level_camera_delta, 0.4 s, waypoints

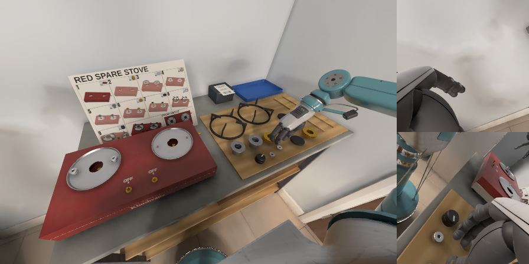R 313 380 331, -1 100 1, -94 -1 -33, 24, tips 15 27 124, 24 66 125, 7 66 125. L -643 269 124, 0 100 0, 65 0 -76, 96, tips 15 12 123, 24 -102 126, 6 -107 125. Base. Head -23 46. Camera 1276, 0 72 70, 100 0 0

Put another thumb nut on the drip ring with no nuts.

R523512503500492499501t500499500m500500500 L500500500t500500500i500496498m500500500 B500500500 E501500
